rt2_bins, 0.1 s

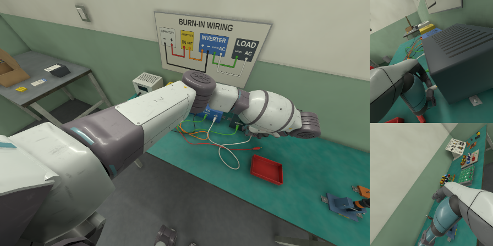R 361 -540 302, 87 45 -19, 43 -89 -13, 119, tips 21 -14 152, 30 130 154, 6 130 155. L 705 -133 34, 16 1 -99, 6 -100 0, 0, tips 24 -46 133, 27 -71 136, 9 -55 79. Base. Head 26 51. Camera 191 34 623, 57 28 -77, 44 -90 0

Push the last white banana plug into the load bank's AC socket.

0 128 128 128 128 128 128 0 128 128 128 128 128 128 128 128 128 129 128 128 128 128 128 255 128 129 128 129 129 126 128 127 128 128 128 128 128 128
